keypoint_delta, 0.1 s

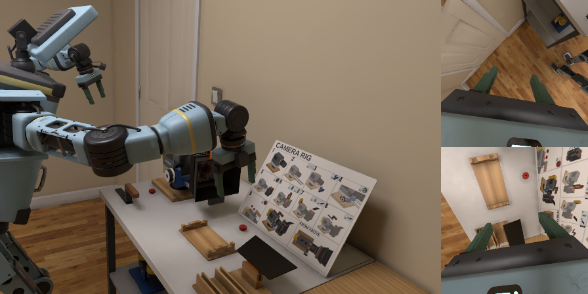R 69 395 945, 15 98 15, 82 -21 54, 97. L -540 304 1645, 28 94 17, -35 27 -90, 70. Base. Camera 1474, 2 29 96, 100 -6 0

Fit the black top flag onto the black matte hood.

R515534462507502499506497498 L500500500 B500500500
